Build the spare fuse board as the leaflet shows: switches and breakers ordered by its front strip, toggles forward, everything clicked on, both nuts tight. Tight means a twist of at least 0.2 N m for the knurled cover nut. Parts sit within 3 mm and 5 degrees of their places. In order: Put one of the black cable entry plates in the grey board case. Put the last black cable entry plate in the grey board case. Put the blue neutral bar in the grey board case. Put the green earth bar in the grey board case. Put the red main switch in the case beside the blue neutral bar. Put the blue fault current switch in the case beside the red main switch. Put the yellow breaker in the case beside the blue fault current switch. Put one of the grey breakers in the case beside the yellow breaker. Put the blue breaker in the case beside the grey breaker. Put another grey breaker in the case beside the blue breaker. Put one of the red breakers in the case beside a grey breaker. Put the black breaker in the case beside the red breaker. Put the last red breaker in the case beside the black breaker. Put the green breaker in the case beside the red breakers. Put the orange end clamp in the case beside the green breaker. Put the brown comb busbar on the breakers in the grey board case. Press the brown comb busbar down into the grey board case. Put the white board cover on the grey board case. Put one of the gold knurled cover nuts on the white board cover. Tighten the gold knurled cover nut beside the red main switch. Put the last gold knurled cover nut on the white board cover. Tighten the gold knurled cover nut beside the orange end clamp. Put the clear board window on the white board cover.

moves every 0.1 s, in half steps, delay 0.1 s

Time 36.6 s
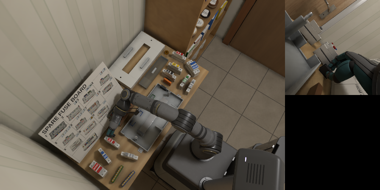C569 R468815322467587464462453420013t513528603i520554605m505554604e551755322

Rt501512496m500494498
Rt501509497
Rt501506498i500495499
hold
Rt502510496i499493498m499493497
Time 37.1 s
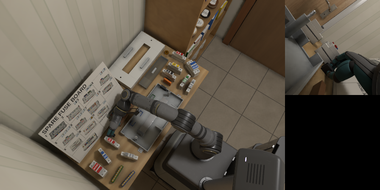C569 R469816322467587464462453420009t513531602i519552604m505553604e551755322

R500496500t502511496m499493498
R500474500t502512496i499493498
R500444500e513488488
R500410500t501513496i499492498m500494498
R504386499t501514495m500494498
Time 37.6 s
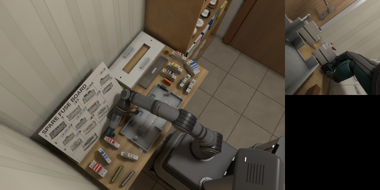C569 R468810322467587464462453420008t514531603i519551605m505551604e552754321

R524384497500506500500
R548396494500514500500
R581428488499520501500
R604468483499524501500
R600520482499522499500
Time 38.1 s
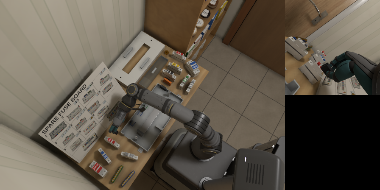C569 R476792321464587467456453423008t514531603i519551605m505551604e563746317

R578562485499518499500t501515494i499491497m500493497
R549582491
R524582497
R510558499501502499500
R503534500
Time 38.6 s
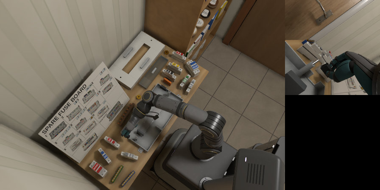C569 R488804318461587470449452428007t513531603i519550605m505551604e577741315

hold
hold
hold
hold
R499498501510496491500
R497496500522492483500
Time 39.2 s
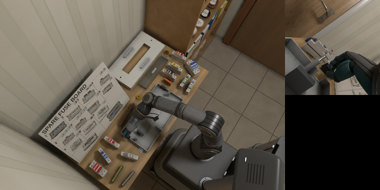C569 R488807318461587471449453428007t513531603i519550605m505551604e575741315

R496496498534490475500
R496496498536490475500
R497500500528494480500
R499504501
R499508501
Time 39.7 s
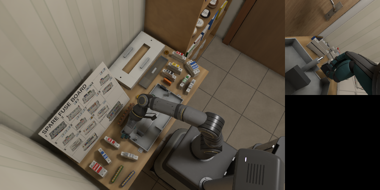C569 R488807318475596485448474419007t513530603i519550605m505551604e575741314

R499510501
R499508501
R500508503
R500506503
hold
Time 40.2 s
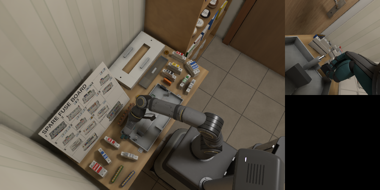C569 R488808319477597488448478418007t513530603i519550605m505551604e575741313

R501504501
R503504500t500515494m500494498
R503504500
R500506500
hold
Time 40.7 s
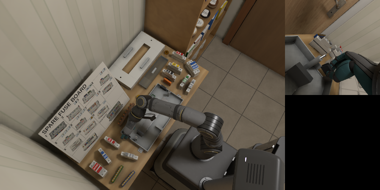C569 R488809319477597488447478418007t513531603i519550605m505551604e575741313

hold
hold
hold
R500494500
R500488500
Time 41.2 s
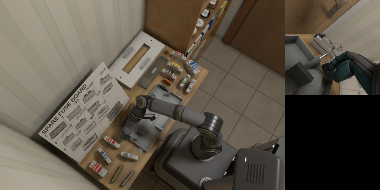C569 R488809319478597488447478418007t513531603i519550605m506551605e574741314

R500484500
R500486500501498501500
R503488500505500509500
R503490500511500515500
R504492499515502519500
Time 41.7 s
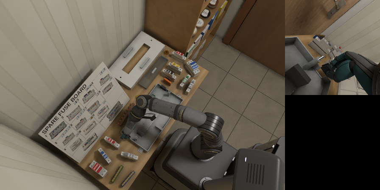C569 R488807318476596490448478417007t513531603i519550605m506551605e577741313

R504492499516502521500
R503494500512502516500
hold
hold
R501500501
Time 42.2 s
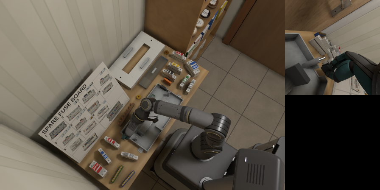C569 R488806318466594497450479416007t513531603i519550605m506551605e582740312

hold
hold
R499502501497506494500
R499504501495512491500
R499506501495512491500
R500508500
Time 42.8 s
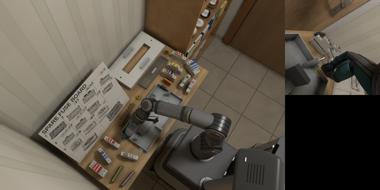C569 R488806318467594498447479418007t513531603i519550605m506551605e582739312

R500510500
R500510500t502515495m499493497
R500510503
R500508503
R500506503
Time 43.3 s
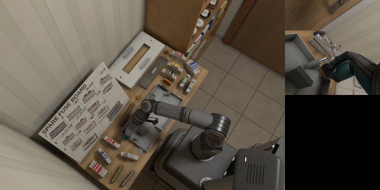C569 R488808318469595497444480420007t513531604i519550605m505551605e581740312

hold
R500506503
R501508501
R501510501
R500512500
R499512501
hold
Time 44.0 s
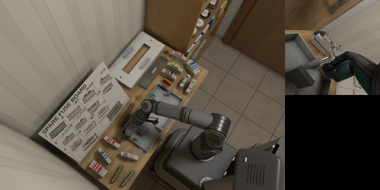C569 R489809318469595497444479420007t512531604i519550605m505551605e581740312

hold
hold
R499502501
R499494501
R499492501
R499490501
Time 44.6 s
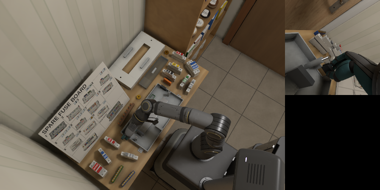C569 R489809318469595497444479420007t512531603i519550605m505551605e581740312

R501488501
R504486502
R504490502503500500500
R503494503
hold
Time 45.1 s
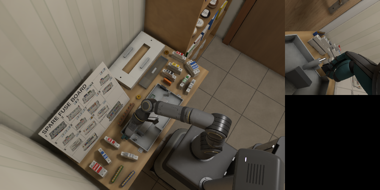C569 R489807318469595498444480420007t513531604i519550605m505551605e583739312

R500498503500500500500
hold
hold
R499504501502500496500
R497508500506500492500
R497512500t503515494m500494498
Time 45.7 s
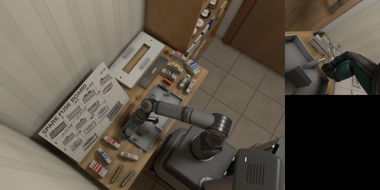C569 R489807319470595499444481419007t513531604i519550605m505551605e582739312

R499512499
R500512500
R500508500501500499500
R499506501
R499504501
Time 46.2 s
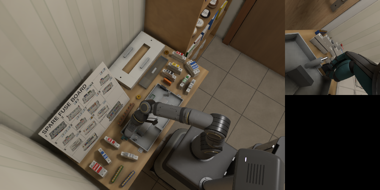C569 R489809318473596501443485419007t513531604i519550605m505551605e581740312

R501502501
R503502500
R503504500
R501506501
hold
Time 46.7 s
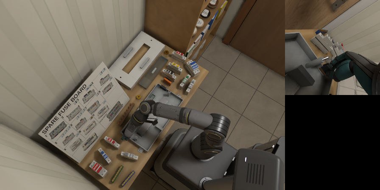C569 R489810318473596501443485419007t513531604i519550605m505551605e581740312

hold
hold
hold
R499508501500498497500
R497518500500496494500
R497524500
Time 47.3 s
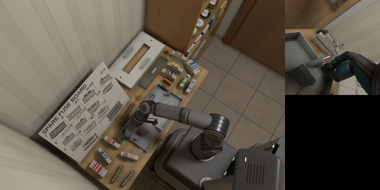C569 R489811318474597501444486419007t513531604i519550605m505551605e580740312

R499524501
R501518501
R501512501
hold
hold
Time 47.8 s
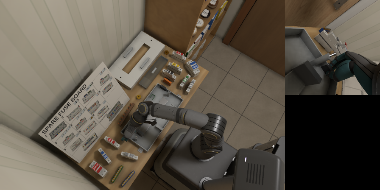C569 R488815318475597501444487418007t513531604i519551605m505551605e578740312

R499502501
hold
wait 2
Rt501507498i499495499m500497499
Rt499500500i500499500m500499500
Rt500499500i500501500m500501500
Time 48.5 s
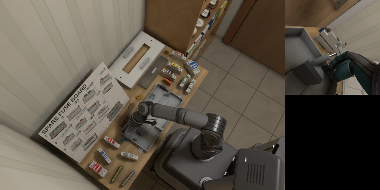C569 R488815318475597501444487418008t513531604i519551605m505551605e577740312

Rt500499500i500502500m500502500
Rt500498500i500503500m500503500
R501500501t500498500i500503500m500503500
Rt500493500i500504500m500504500
hold
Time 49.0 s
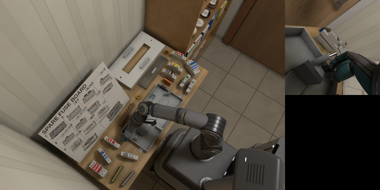C569 R488815318475597501444487418014t513528604i519554605m505554605e577740312

Ri500503500
Rm500501500
R500482503m500501500
R500452503t500499500
R500418500500502500500
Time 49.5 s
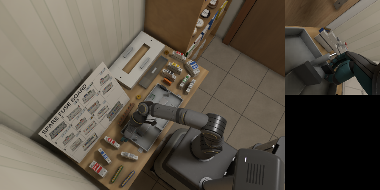C569 R488814318475597501444487418023t513522604i519558605m505557605e578740312

R500390500500504500500
R500386489500520497500
R501400469499542493500
R502426443499562490500
R503448424498574489500
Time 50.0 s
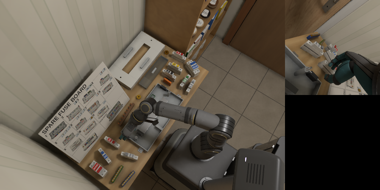C569 R489795316478597504434488426024t513521604i519558605m505558605e586739311

R505466411496580490500
R503478405493582493500
R503486402492584494500
R503492402490584495500
R503496402490584495500
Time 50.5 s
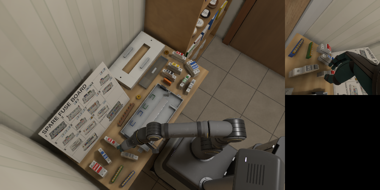C569 R490790298490599510405494470024t513521604i519558605m505558605e596739308

R503498402489584497500
R503500405489584497500
R503502405487584498500
R504510410487584501500
R504522412487584501500
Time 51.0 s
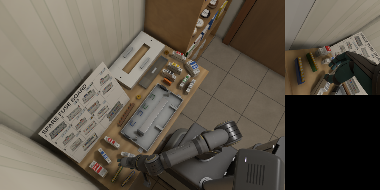C569 R491790279499600507403498526024t513521604i519558605m505558605e590739304

R503540427489576502500e406518483
R502562449491562502500
R501564472494542503500
R500546489
R500524497
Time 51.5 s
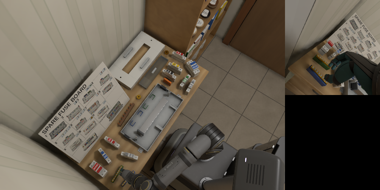C569 R491799267500600501423500564024t513521604i519558605m505558605e574741302

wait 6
R500498503
hold
hold
R498520504i500499500m500499500
R498542504t501506499i500496499m500497499
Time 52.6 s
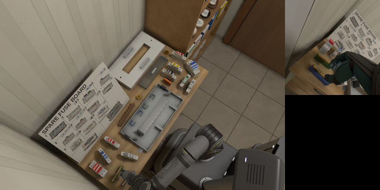C569 R491801266500600500425500566024t513521604i519558605m505558605e572742302

R498558504t500501500i500499500m500499500
R501560504t501507499i500496499m500497499
R501542504t500498501i501501501m500500501
Rt500504500i500498500m500498500
R501508501t499497501i500502501m500501501
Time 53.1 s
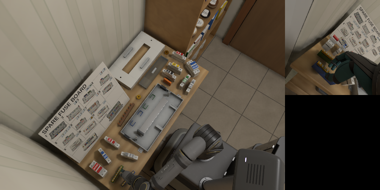C569 R491811267500600500425500566016t513526604i520554605m505555605e570743301

Ri500501500m500501500
hold
Rt500498500
Rt500503500i500497500m500497500
Rt500505500i500495500m500495500
Ri500495500
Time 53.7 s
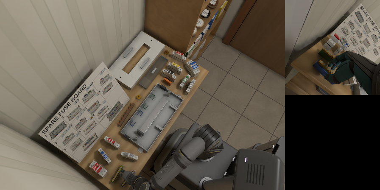C569 R491812267500600500425500566020t513523604i520556605m505556605e570743301

Rt500504500i500494500m500495500
Rt500504500i500494500m500495500
Rt500504500i500494500m500495500
Rt500504500i500494500m500495500
Rt500499500i500499500m500494500
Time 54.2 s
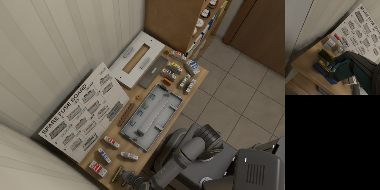C569 R491812267500600500425500566006t513529605i520548606m505548606e570743301

Rt500500499m500494499
Rt500507498i499496498m500498498
Rt501512497i499494498m499497497
hold
R500494503
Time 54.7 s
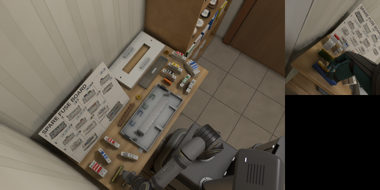C569 R491812267500600500425500566005t513529605i520545606m506546605e570743301

R500468503
R500434503i498494498m500495498
R500398503t501509497
R501376507
R504374529501498501500
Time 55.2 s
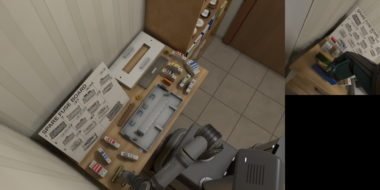C569 R491804267499600500425500566004t513529605i520545606m505547606e572742302

R508386556504498502500
R513416591506496503500
R518446617508496503500
R521472635508496503500
R522486643510496505500
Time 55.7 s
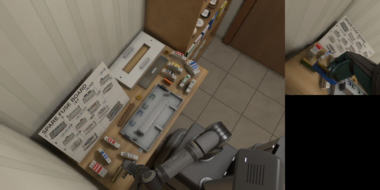C569 R493784278498600502424497565004t513529605i520545606m505546605e582739304

R522494645510496505500
R523496647510496505500
R523498647508496503500
R523498647507494505500
R522502645507494505500
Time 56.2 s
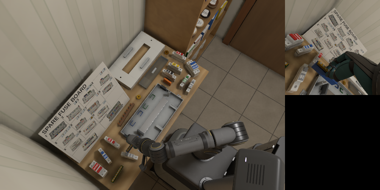C569 R497782306495600508422491562004t513529605i520545606m505546605e598739305

R522506645508494506500
R521518644510496505500
R520536634510496505500
R516570600
R510600561506498503500
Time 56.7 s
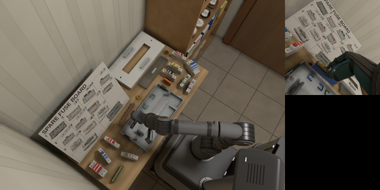C569 R501785334491599513420485558004t513529605i520545606m505546605e605740305

R506610530
R502600511
R501568504
Rm500496498
hold
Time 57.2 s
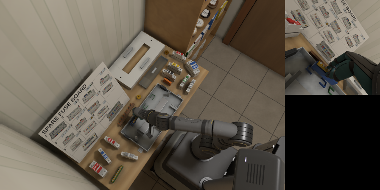C569 R502803342490598516420483557004t512529605i520545606m505546605e603739304

hold
hold
hold
R499502501501504507500
R497504503504508513500
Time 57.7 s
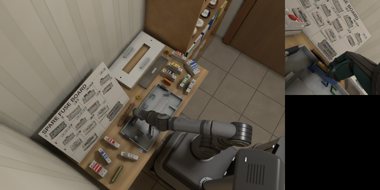C569 R502805342490598516420483557004t512529605i520545606m506546605e602739304

R497510503504510513500
R498514504
R498516504
R499516501
R497512500499500501500
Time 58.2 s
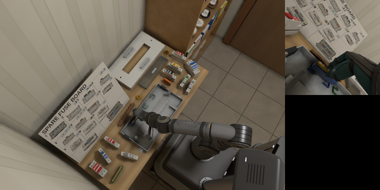C569 R502807342485597518424477560004t512529605i520545606m506546605e602739302

R497506497497500503500
R499504501494500505500
R501504504488500508500
R504506504
R504504502i499494498m500497499
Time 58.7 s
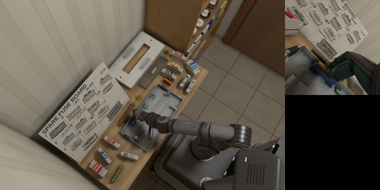C569 R501809342483597515424477561004t512529605i520545606m506546605e601739302

R506502500496500501500
R503502500494500497500
R497502506489500485500
R491502508483500475500
R490504509483500475500
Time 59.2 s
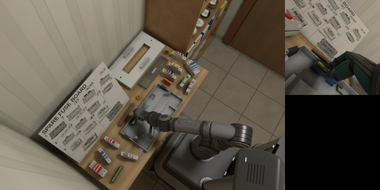C569 R502809342483598511424480562004t512529605i520545606m506547606e602739303

R490504507485498481500
R494506505
R496506504
hold
hold
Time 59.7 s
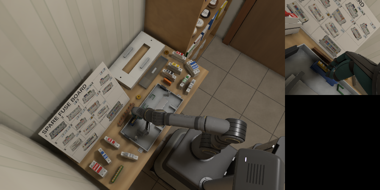C569 R501810343494600502422494563004t513529605i520545606m506547606e597738307

hold
R499508501t502511497i498492497m499496498
R499514501t502516494i497490495m499494497
R499520501t502517494m499493497
R501524501t503518493m499494497
hold
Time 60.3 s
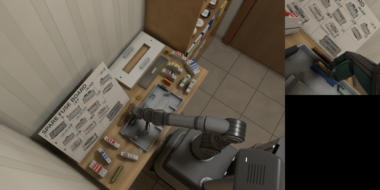C569 R501811343494600502422494563003t512529605i519544605m505546605e596738307

R501520501t502518493i499492497m499493496
R501506501
R501492501
R500490503
R500490503
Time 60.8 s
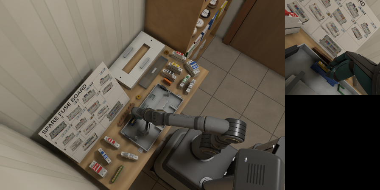C569 R501811343494600502422494563003t512530604i521545606m505547605e596739307

hold
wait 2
Rt501513496i497493498m500495498
Rt500505499i499498499m500498499
Rt500499500i500501500m500501500
Ri501502500m500502500
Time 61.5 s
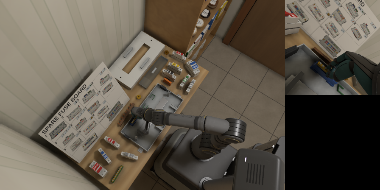C569 R501810343494600502422494563005t512528605i521545606m504546605e597738307

Rt500499499i501502500m500503500
Rt500498500i500503500m500503500
Rt500494500i500507500m500506500
Rt501494500i499509500m500507500
Rt501496500
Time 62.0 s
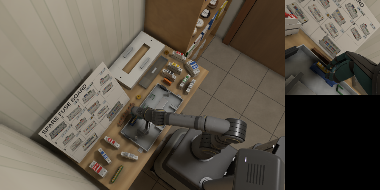C569 R501810343494600502422494563016t512524605i521552606m504553605e597738307

Rm501503501
hold
Rm501501500
R500494500
R500468500
R499436499
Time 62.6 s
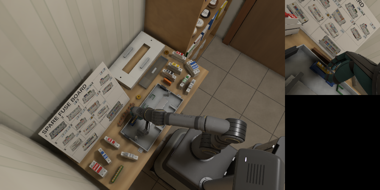C569 R501809343494600502422494563022t513522605i520556606m505556605e597738307

R496406487
R490392468499498499500
R479408433500496497500
R469434401499494496500
R460462377
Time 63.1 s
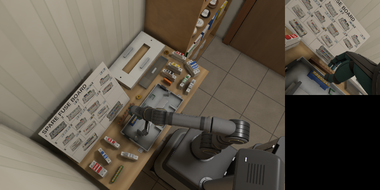C569 R499792337495600502421495562022t513522605i520556606m506556605e600739306

R456482366497494497500
R455492362497494497500
R456498361497492497500
R456498361
R456500361499492499500
